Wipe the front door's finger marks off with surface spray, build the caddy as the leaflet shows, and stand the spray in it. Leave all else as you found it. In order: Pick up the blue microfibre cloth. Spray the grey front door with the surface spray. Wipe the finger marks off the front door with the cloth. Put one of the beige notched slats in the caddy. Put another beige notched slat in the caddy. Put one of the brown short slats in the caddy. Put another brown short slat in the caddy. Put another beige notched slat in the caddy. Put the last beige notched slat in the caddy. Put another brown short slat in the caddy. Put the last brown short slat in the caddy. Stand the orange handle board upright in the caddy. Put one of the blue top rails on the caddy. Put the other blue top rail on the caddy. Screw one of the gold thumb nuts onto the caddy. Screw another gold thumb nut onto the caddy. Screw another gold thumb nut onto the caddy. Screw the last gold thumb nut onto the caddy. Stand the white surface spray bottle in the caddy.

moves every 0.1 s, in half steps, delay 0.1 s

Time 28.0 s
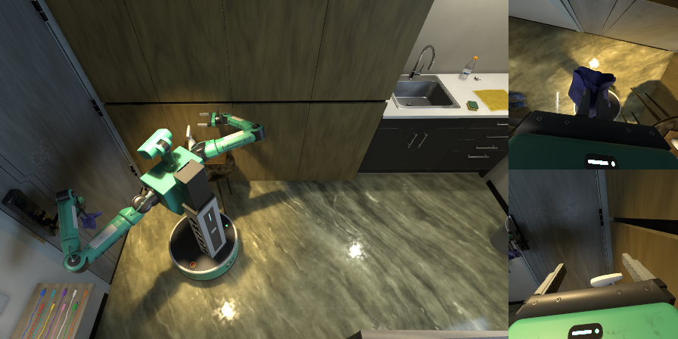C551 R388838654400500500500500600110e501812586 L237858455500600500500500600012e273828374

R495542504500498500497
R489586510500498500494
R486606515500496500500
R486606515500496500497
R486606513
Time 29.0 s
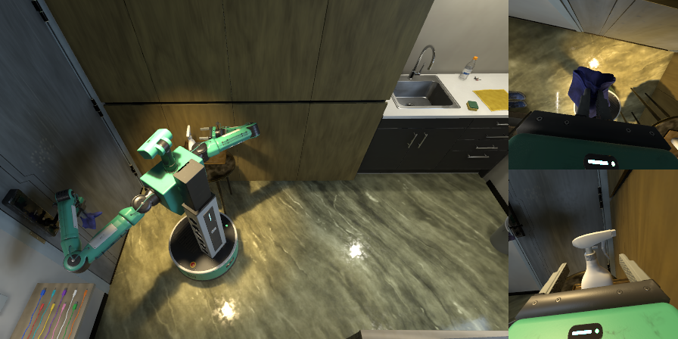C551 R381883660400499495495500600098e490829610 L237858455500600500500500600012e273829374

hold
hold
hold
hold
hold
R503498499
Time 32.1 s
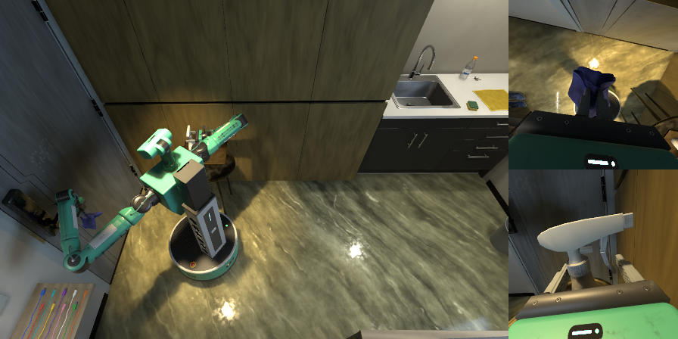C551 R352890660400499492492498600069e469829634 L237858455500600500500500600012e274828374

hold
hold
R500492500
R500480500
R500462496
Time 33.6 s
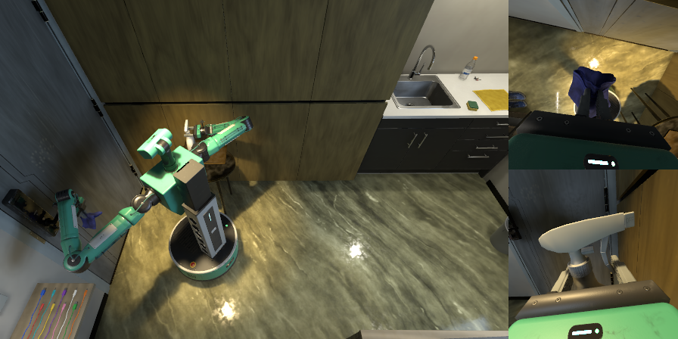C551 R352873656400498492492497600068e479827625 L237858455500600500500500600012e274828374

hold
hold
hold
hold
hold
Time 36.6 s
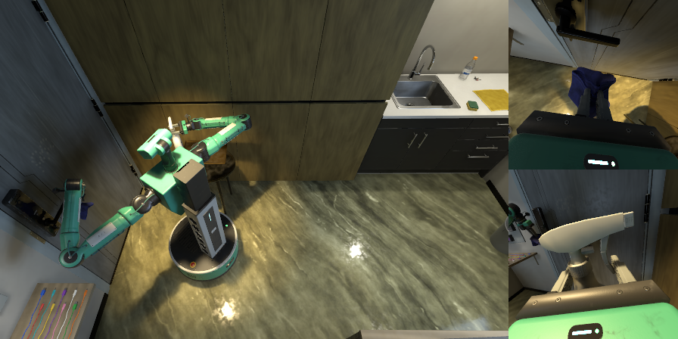C551 R333837621406500467467500594068e475823628 L233834463458591501501500600012e268821378

R444450421499474502500 L494448515500498528500
R439458418500472500500 L495450513500500528500
R436466419500472500500 L493448512501500526500
R433470417500470500500 L491448511501500526500
R433472417500470500500e379510561 L491450511501500526500
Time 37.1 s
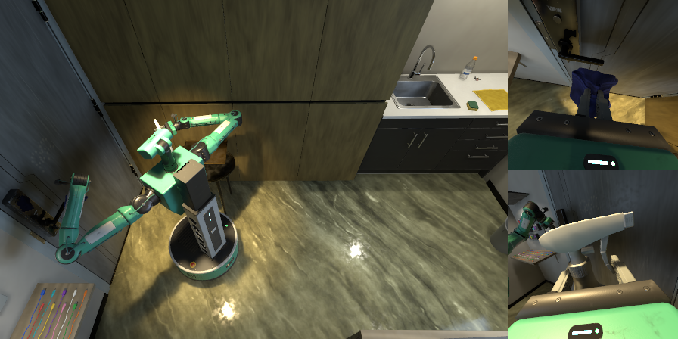C551 R317826600416500445445500584068e452828645 L231821467437578501501499600012e265816382

R433472417500470500500e370498552 L489450510500500528500e495476509
R433472417500472500500e365494541 L489450507500500528500
R434472420500472500500e365492533 L490450506501500526500
R434472420500472500500e364492523 L487450506501500526500
R434474420500472500500e360488513 L484450504500500528500
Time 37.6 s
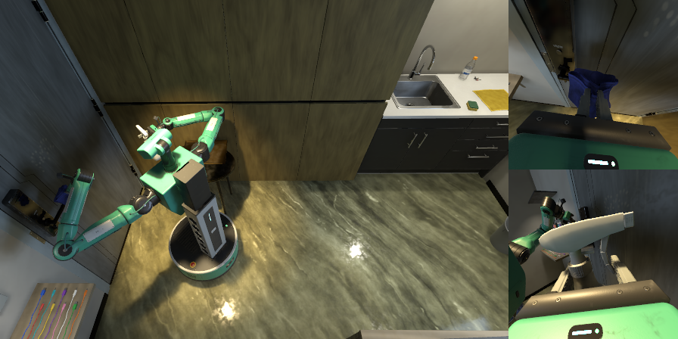C551 R298819578434500425425500566068e416827655 L228808469420560502501499600012e264811384

R434472420500472500500e360490502 L484450504500500528500
R435472421500472500500e360490490 L484450504501500526500
R435472421500472500500e363490480 L484450504501500526500
R435472421500470500500e364488471 L485450503500500528500
R436474423500472500500e370488461 L485452503500500528500e498498503
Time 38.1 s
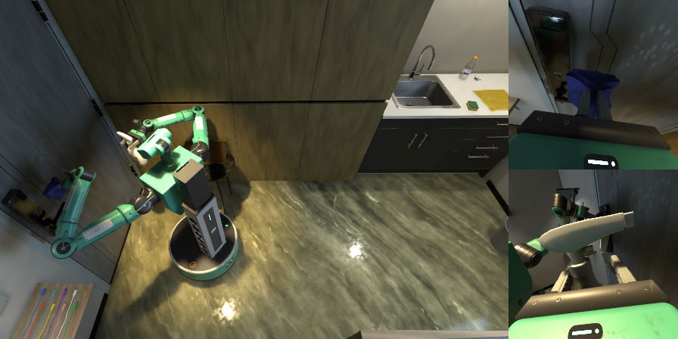C551 R279813556457500410410500543068e379824652 L222795471408540502502500600012e263808385

R435472421499472502500e370488449 L485448505500500528500e494500506
R436476423500472500500 L486454504499500525500
R434468422500472500500 L494466503500500516500
R438474424500472500500 L500488500
R438474424500472500500 L504496500
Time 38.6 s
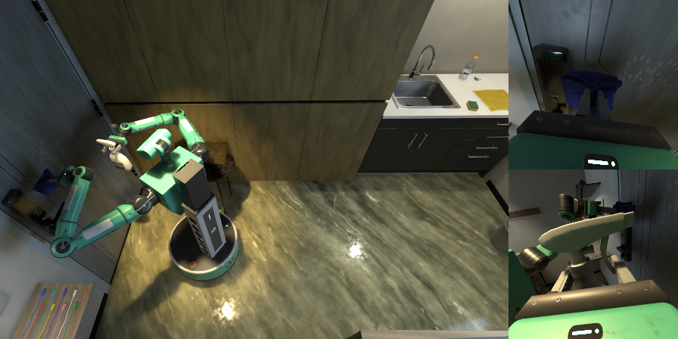C551 R261806535483500401401500517068e346821635 L218785472402521502502500600012e263808386

R442472429500474500500e399480407
R464480454500484500500
L504496500
hold
hold
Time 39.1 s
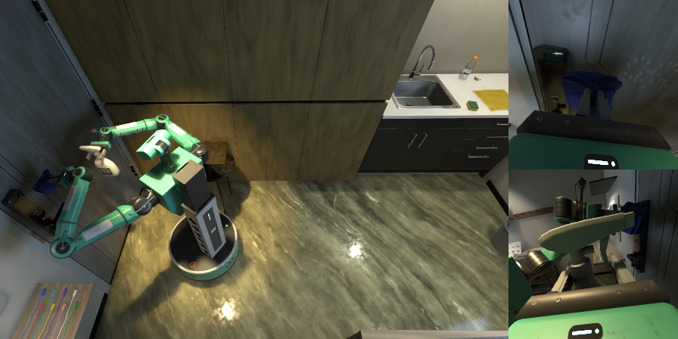C551 R251802523499500400400500501068e333818623 L218785471402521502502500600012e262808386

hold
hold
hold
R504498500 L504498500
hold
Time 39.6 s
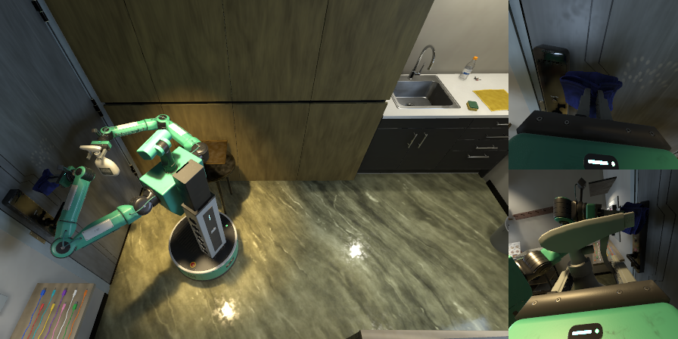C551 R251802523498500400400500502068e333818623 L218785471402521502502500600012e262809386

hold
R503496499
hold
R504496500500500500490 L504498500
R503496502500500500490
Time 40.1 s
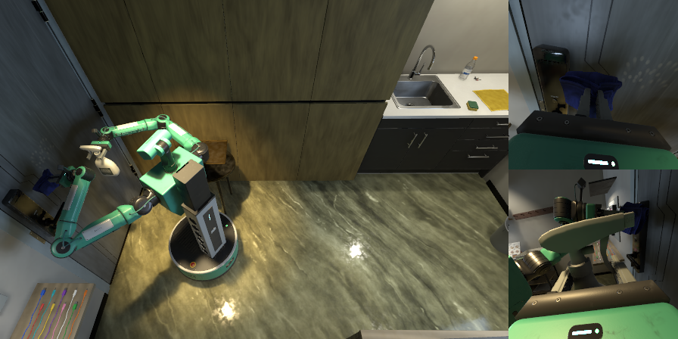C551 R251802523498500400400500502068e333819623 L218785471402521502502500600012e262809386

R503496502500500500490
R504496500500500500490
R504496500500500500490
R504496500500500500490
hold
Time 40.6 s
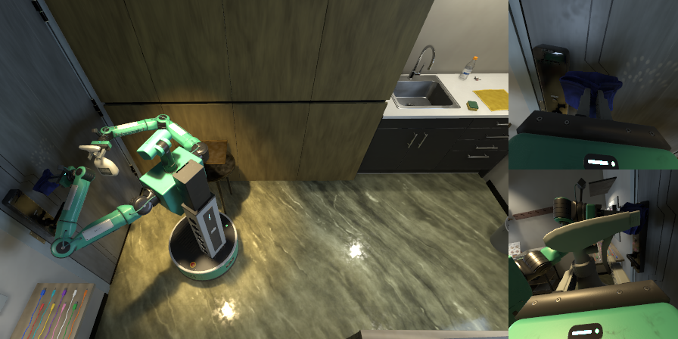C551 R251802523498500400400500502051e333819623 L218785472402521502502500600012e262809386

hold
hold
hold
hold
hold
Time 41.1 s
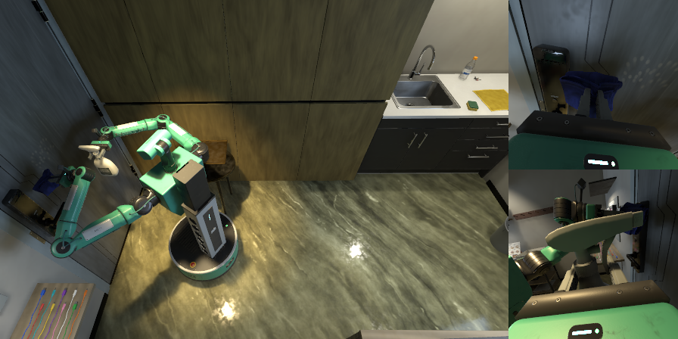C551 R251802523498500400400500502051e333819623 L218785472402521502502500600012e262809386

R506496501
hold
hold
hold
hold
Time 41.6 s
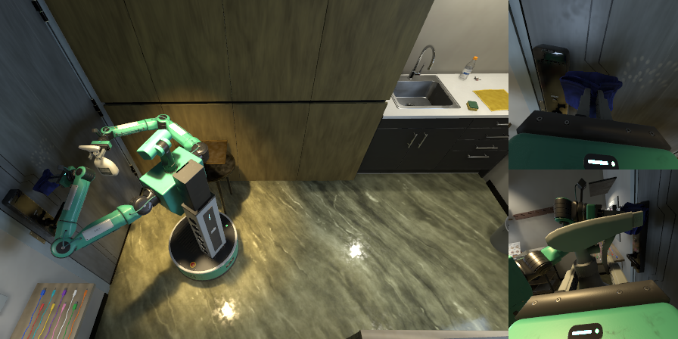C551 R251802523498500400400500502051e333819623 L218785472402521502502500600012e262809386

R495502485
R486506473
R483508465
R484510468500500500518
R492506482
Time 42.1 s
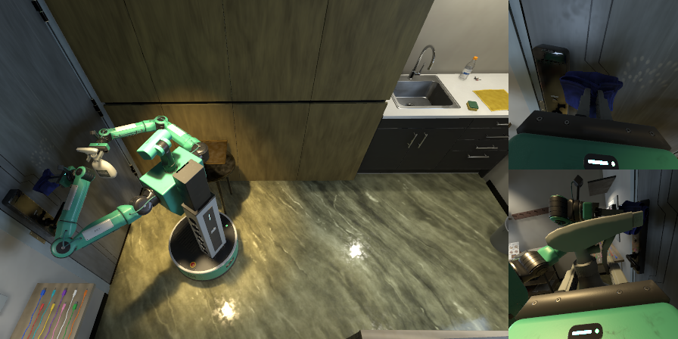C551 R248804517499500400400500501051e328820618 L218786471402521502502500600012e262809386

hold
hold
R503496502
R503496499500500500497
hold
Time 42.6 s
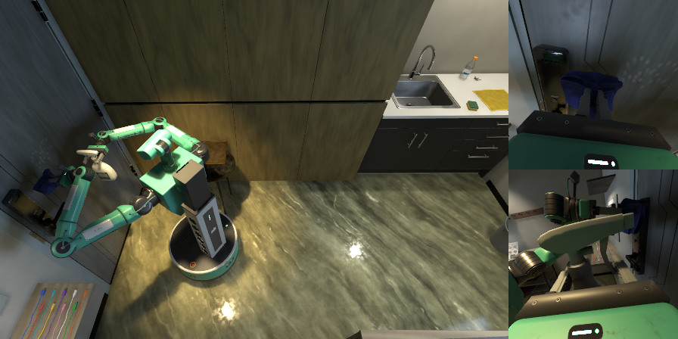C551 R247805516498500400400500502071e328820617 L218785472402521502502500600012e262809386

hold
hold
hold
hold
hold
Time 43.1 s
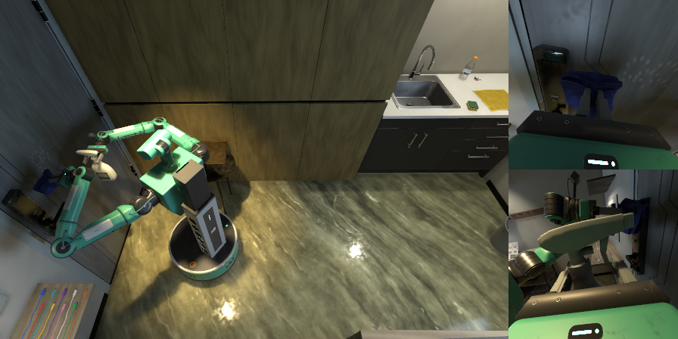C551 R247805516499500400400500501071e328820617 L218785472402521502502500600012e262809386

R504496500500500500490
R504496500500500500490
R503496502500500500490
R504496500500500500490
R504496500500500500490
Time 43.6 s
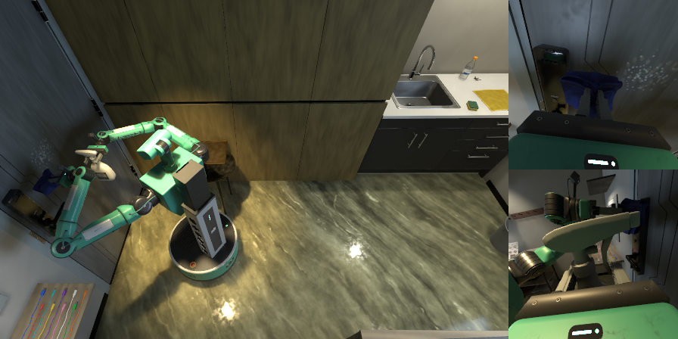C551 R247805516499500400400500501057e328820617 L218785472402521502502500600012e262809386

hold
hold
hold
R503498499500500500493
R503498499500500500504
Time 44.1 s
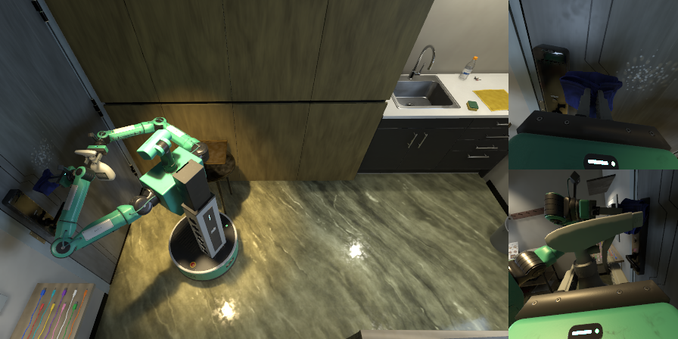C551 R247805516499500400400500501051e328820617 L218785472402521502502500600012e262809386

hold
hold
hold
hold
R509496508
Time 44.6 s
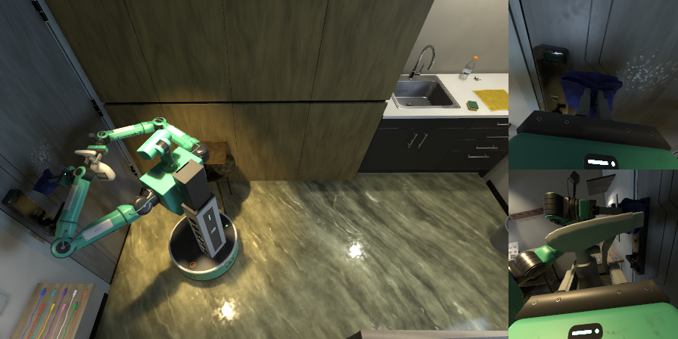C551 R247805516499500400400500501051e328820617 L218785472402521502502500600012e262809386

R532492540
R557490573e553496561
R571488592
R576488593
R572490591
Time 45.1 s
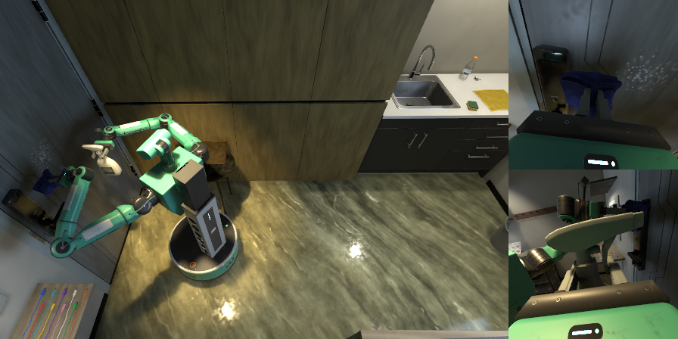C551 R258803531498500400400500502051e342820632 L219785472402521502502500600012e262808386

R570490590e580504558
R570490590e580502554 Le498500499
R573490589e583504548
R574490587e581504543 Le498496499
R577494587500502500500e585512540
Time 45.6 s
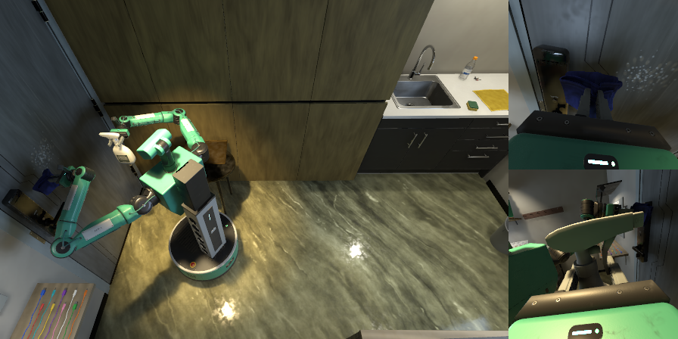C551 R276802555498500400400500502051e364822646 L218786472402521502502500600012e262809386

R578494580499512502500e608508542
R577504578500526500500e634508541
R579504574500532500500e643510533
R582504573502534501500e654510522 L502494501
R583506572502536501500e659504509 L491488511
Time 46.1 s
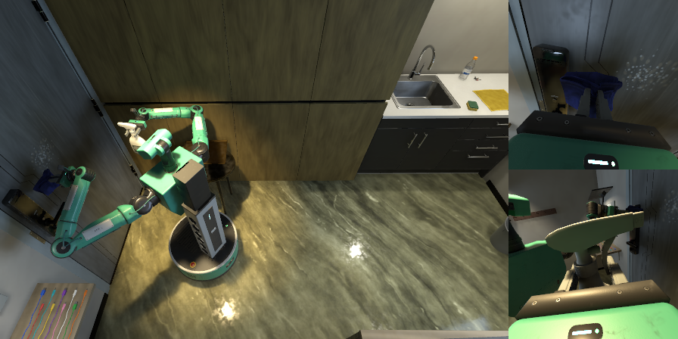C551 R296802576478500402402500522051e400824656 L218785472402521502502500600012e262809386

R582506569500536500500e655506496 L482482522
R583506572500536500500e656506482 L477478528
R583508572500536500500e650506469 L477478528501500503500
R583506572500536500500e644502456 L475478527
R583506572500534500500 L475478527
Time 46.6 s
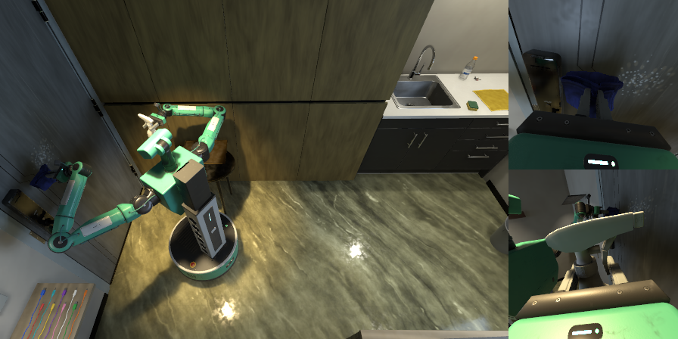C551 R318805596447500415415500553051e442825649 L213781478402521502502500600012e259802391

R585506573500536500500 L475478527
R584508574500536500500 L475478527
R583506572500536500500 L476478525e490472524
R583506572500536500500 L476478525
R585506573500536500500e594502411 L474480522
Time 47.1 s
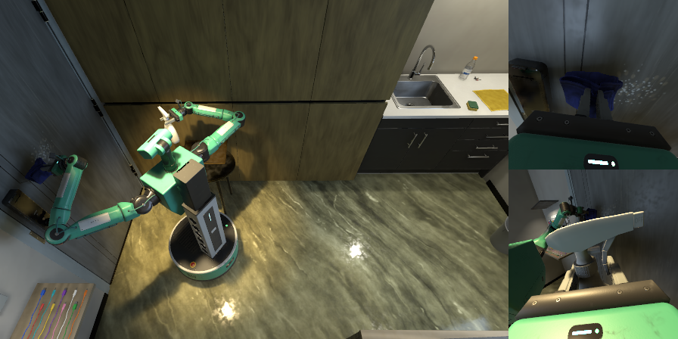C551 R340807616422500438438500578051e476824628 L205776486402521502502500600012e256795398

R584508574500534500500 L469484517
R584506574500536500500 L462492510
R584506574500536500500 L460496505
R587506574500536500500 L464498498
R588508575500536500500 L468498495
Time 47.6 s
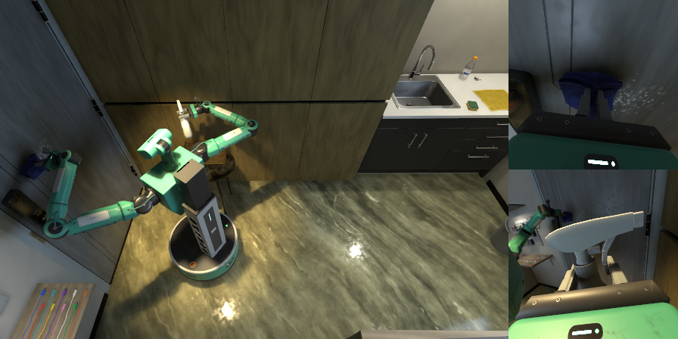C551 R362810636406500467467500594051e494824604 L196773490402520502502500600012e254794402

R588506575500536500500 L470498496
R580506570500534500500 L471500497
R551502544500522500500 L482500499
hold
L499498497
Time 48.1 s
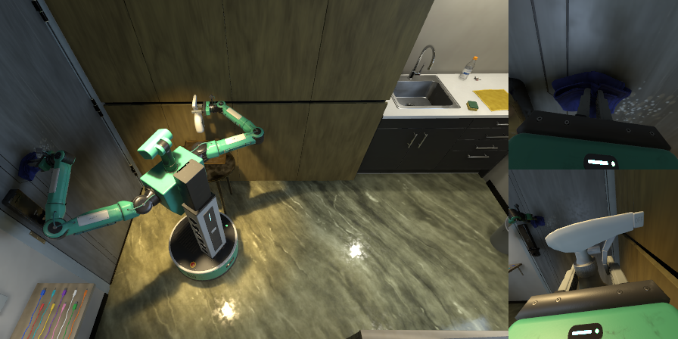C551 R381812653400500493493500600051e500824590 L189773490402520502502500600012e253795403

R498498496
hold
R502496497
R500494496 L503496495
R499496495
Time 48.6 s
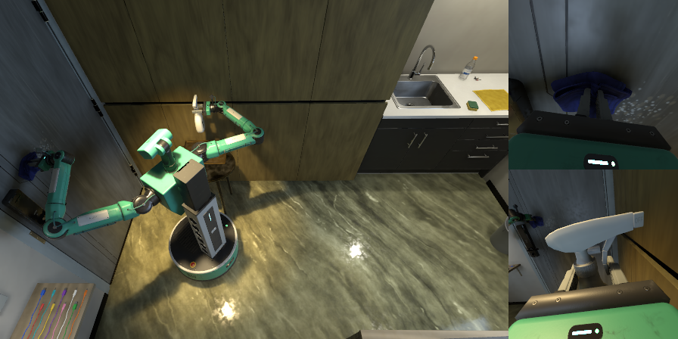C551 R381812653400500493493500600051e500824591 L189773490402520502502500600012e253795403

hold
L502498497
hold
hold
L501498498
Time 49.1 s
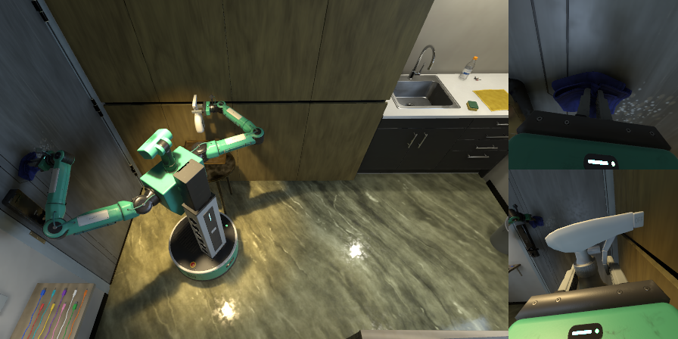C551 R380812652400500493493500600051e500824591 L190773489402520502502500600012e253795402

L499498497
L495498497
L490500497
L489500498
L489498498
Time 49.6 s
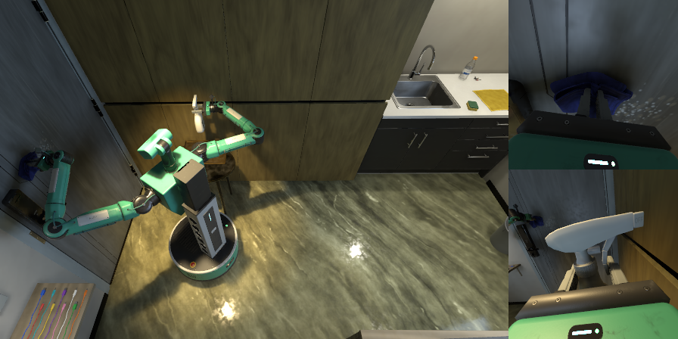C551 R380812652400500493493500600051e500824591 L188773489402520502502500600012e253795403

L490498497
L490498497
L488500497
L500500496
hold
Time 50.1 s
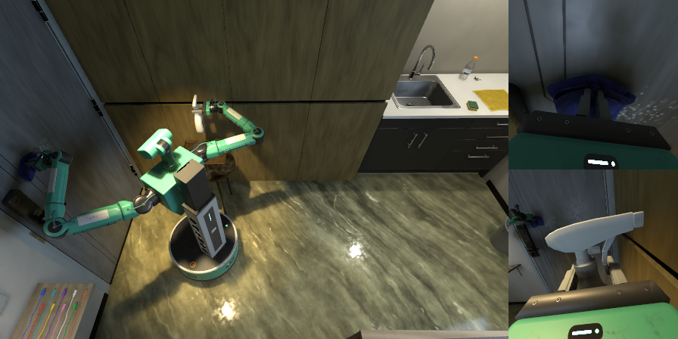C551 R380812652400500493493500600051e500824591 L186772490402520502502500600012e253795403

hold
hold
hold
hold
hold
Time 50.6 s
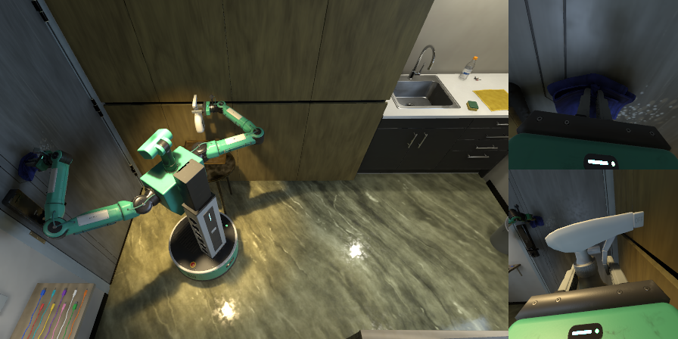C551 R380812652400500493493500600051e500824591 L186773489402520502502500600012e253795403

L498500496
L497500498
hold
L497500498
L496500523
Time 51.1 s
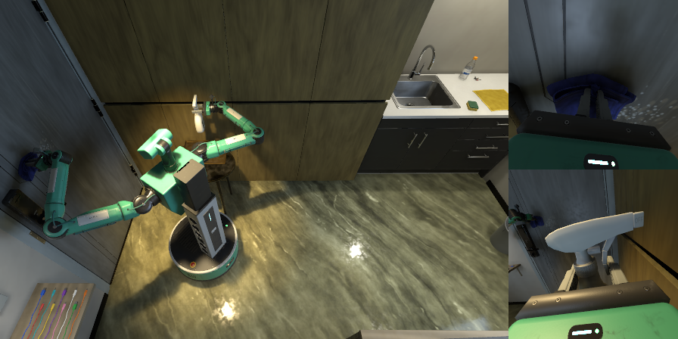C551 R380812652400500493493500600051e500824591 L186773490402520502502500600012e253795403

L497500561
L497500589
L499500597
L500502595
L499500592
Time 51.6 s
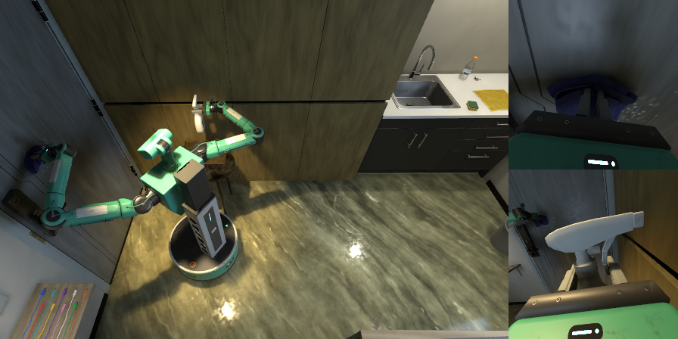C551 R380812653400500493493500600051e500824591 L186773508402520501501500600012e247787421

L498500591
L498500594
L498500594
L497500593
L498500591
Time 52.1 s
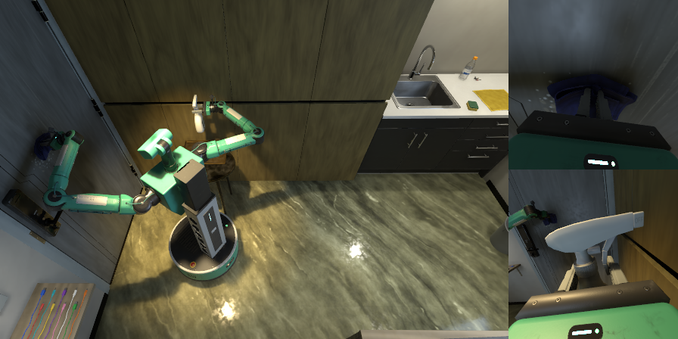C551 R380812653400500493493500600051e500824591 L186773533402520501501501600012e244781444

L499502590
L497520568
L497546540
L498550496
L498538455
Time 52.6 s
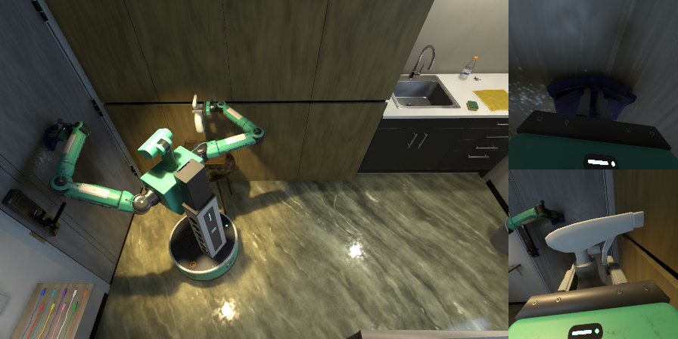C551 R380812653400500493493500600051e500824590 L187779551402520501502501600012e243782457

L499518423501500498500
L497506406
L495500402
L493498401
L492498403
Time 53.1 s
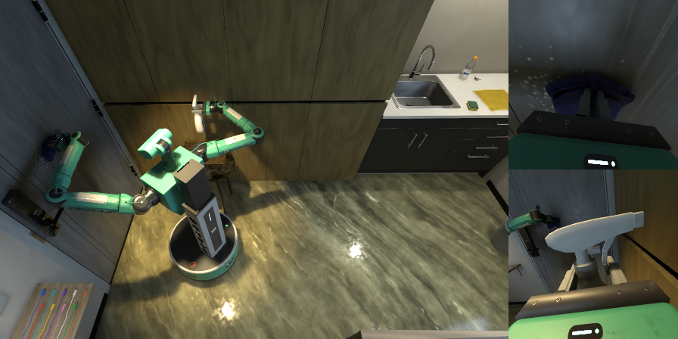C551 R380812652400500493493500600051e500824590 L186783530402520502502500600012e243787435

L493498401
L493500401
L491500400
L491498400
L491500400
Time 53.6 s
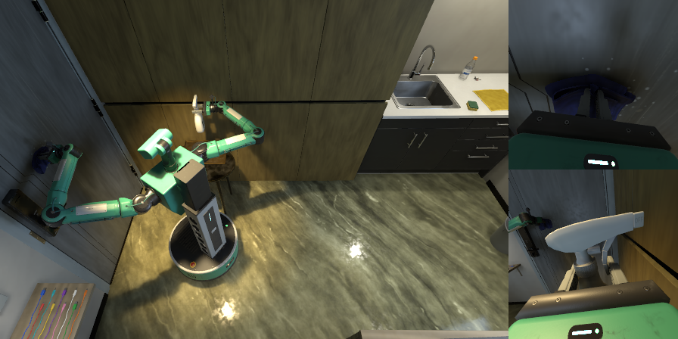C551 R381812652400500493493500600051e500824591 L186783506402521502502500600012e248795413

L492514414
L494532434
L496544472
L497548512
L499534553
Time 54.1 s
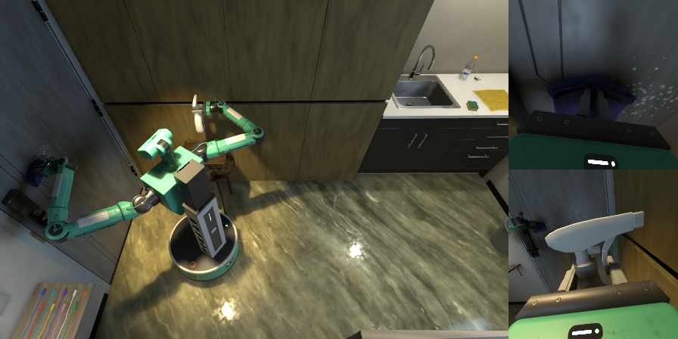C551 R380812652400500493493500600051e500824591 L186789491402521502502500600012e251802402

L500516579
L500502591
L499500592
L499500592
L499500592
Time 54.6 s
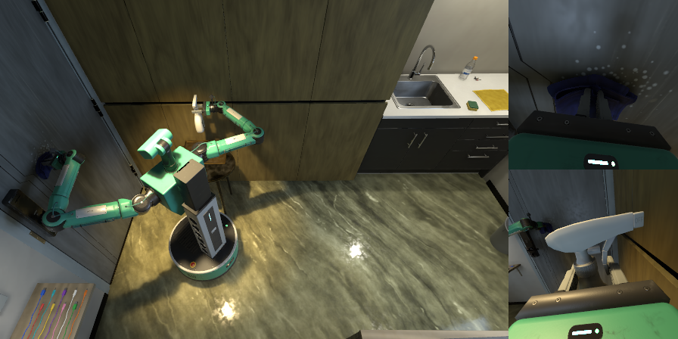C551 R380812653400500493493500600051e500824591 L186793513402521501501500600012e243795423

L499498592
L499500592
L498498594
L499500592
L499506585
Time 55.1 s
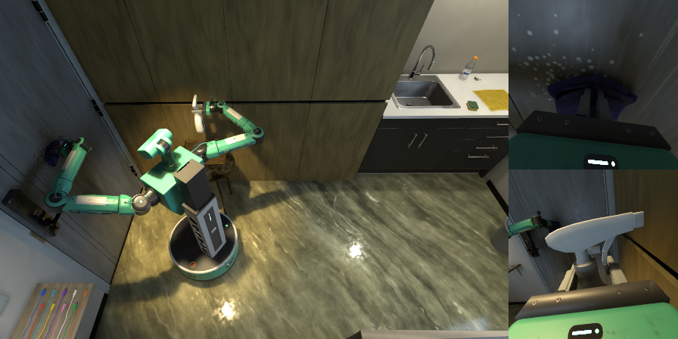C551 R380812653400500493493500600051e500824591 L186793538402521501501500600012e239790447

L499516573
L499536541
L499552502
L499544458
L499522423
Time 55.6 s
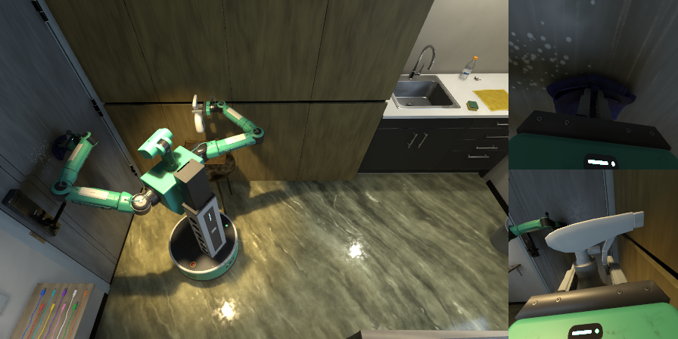C551 R380812653400500493493500600051e500824590 L187801549402520502502501600012e238793453

L498502404
L495498402
L495498402
L492500403
L492498403
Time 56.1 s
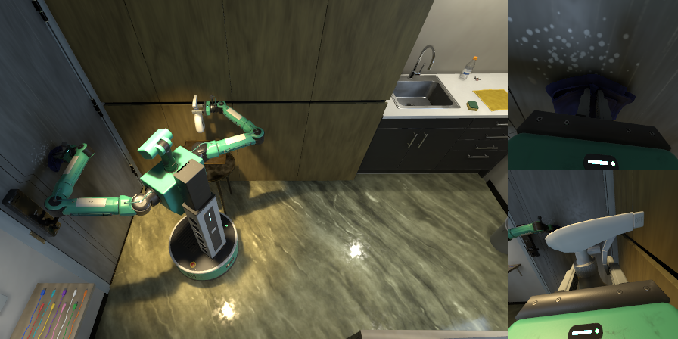C551 R381812653400500493493500600051e500824590 L186803526402520502502500600012e240798429

L493498401
L491498400
L491500400
L491498400
L491498400
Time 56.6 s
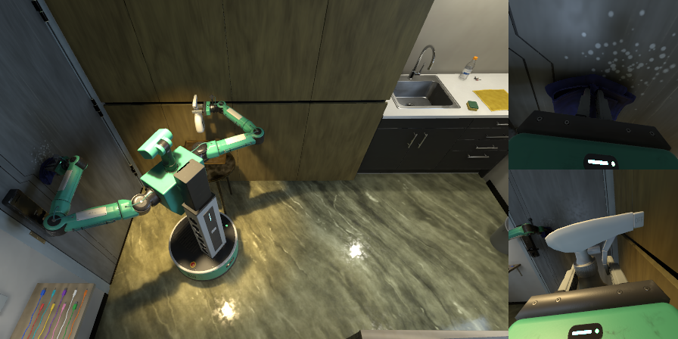C551 R381812653400500493493500600051e500824591 L186803501402521502502500600012e248805406

L492500426
L493500464
hold
hold
hold
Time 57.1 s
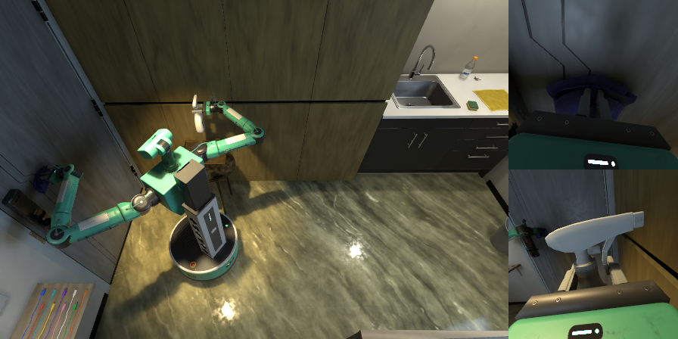C551 R380812653400500493493500600051e500824591 L186803490402521502502500600012e252809399

L536500493
L577498492
L592492484
L591486475
L578482462
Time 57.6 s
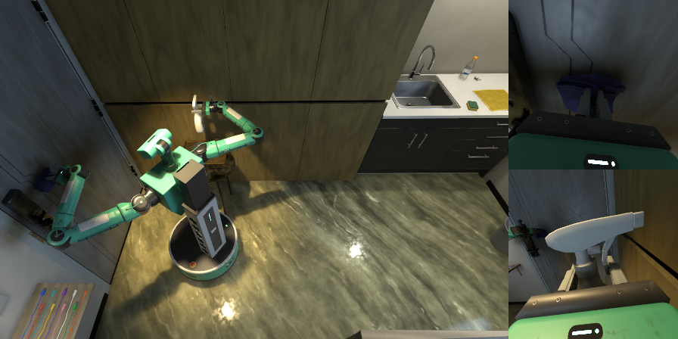C551 R380812652400500493493500600051e500824591 L200802488402521502502500600012e254810395

L566478450
L560474445
L554474448
L536482466
L514492485
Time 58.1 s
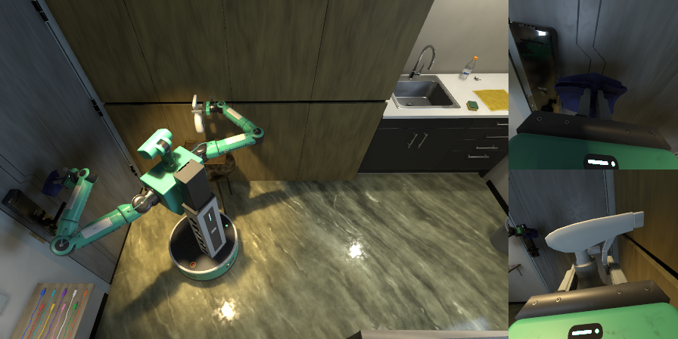C551 R380812652400500493493500600051e500824591 L216797476402521502502500600012e260813387

hold
L501500498
L502500497502500501500
hold
hold
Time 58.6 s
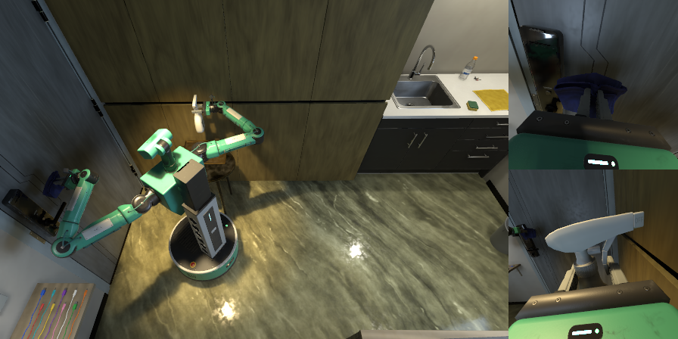C551 R380812652400500493493500600051e500824591 L217796475402521502502500600012e260814387

hold
hold
hold
L501500498
hold
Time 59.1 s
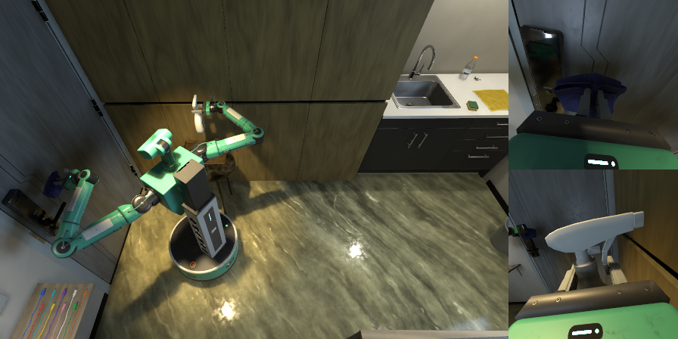C551 R380812652400500493493500600051e500824591 L217796475402521502502499600012e260814387

hold
L501498498
hold
hold
hold
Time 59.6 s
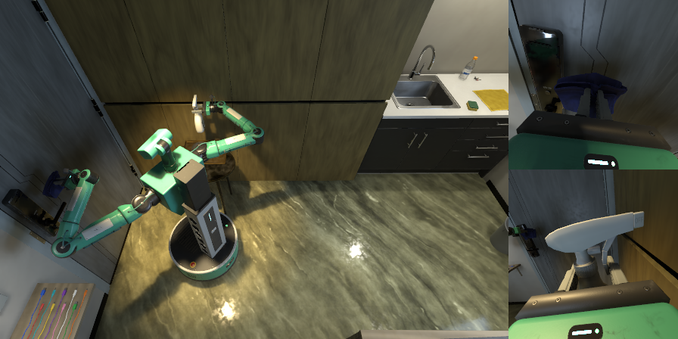C551 R380812652400500493493500600051e500824591 L217796476402521502502500600012e260813387

hold
hold
L510524511506490490500e484476519
L521550524513482478500
L526558531516478472500
